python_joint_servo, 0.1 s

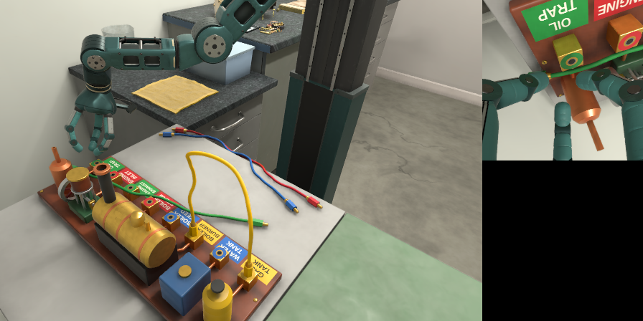R joints 32 37 56 -15 -82 -77, 571 -269 86, 47 20 -86, 52 72 45, 33, tips 0 -25 152, 21 12 152, -21 12 152. Torso joints 833. Base. Camera 806 468 581, -59 -53 -61, -69 72 5
arm.servo_j([0.561, 0.645, 0.971, -0.258, -1.430, -1.347])
arm.gripper.move(0.033)
arm.move_thumb(0.000, -0.025, 0.152)
arm.move_index(0.021, 0.012, 0.152)
arm.move_middle(-0.021, 0.012, 0.152)
torso.move(0.833)
base.move(0.000, 0.000, 0.000)

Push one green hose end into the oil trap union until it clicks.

arm.servo_j([0.558, 0.614, 1.011, -0.293, -1.339, -1.460])
arm.move_index(0.022, 0.012, 0.152)
